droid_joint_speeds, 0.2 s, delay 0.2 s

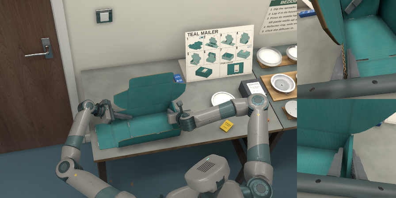R joints 97 27 -103 120 -141 83 -79, 683 -64 43, 77 3 -64, 3 -100 -2, 19. L joints 66 42 -59 74 122 -73 -68, 707 166 20, 1 -86 -52, -100 -1 1, 5. Torso joints 524. Base. Camera -414 402 1623, 60 -18 -78, -23 -97 5

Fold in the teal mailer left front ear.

[0.00, 0.00, 0.00, 0.00, -0.01, 0.01, 0.00, 0.93, 0.17, 0.23, 0.07, -0.14, 0.18, -0.34, -0.08, 0.82, 0.002, 0.000, 0.000, 0.00]
